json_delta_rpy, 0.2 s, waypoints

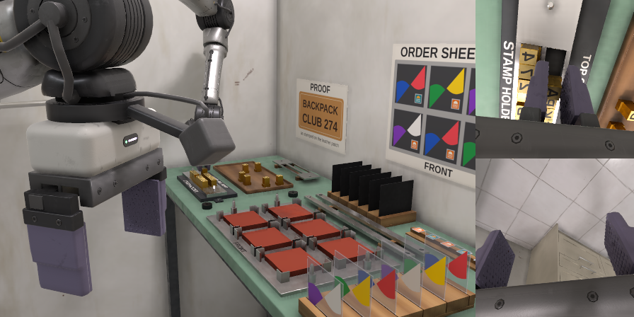R 410 -485 1169, 0 0 -100, 0 -100 0, 94. L 31 505 944, -24 25 -94, 73 68 0, 16. Base. Camera 626 -766 1326, -34 91 -25, 94 35 -2

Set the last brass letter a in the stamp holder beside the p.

{"right": {"position": {"x": 0.0, "y": 0.0, "z": 0.1}}, "left": {"position": {"x": -0.1, "y": 0.1, "z": -3.0}, "rotation": {"roll": -0.3, "pitch": -0.6, "yaw": 0.0}, "grip": 0.00}}
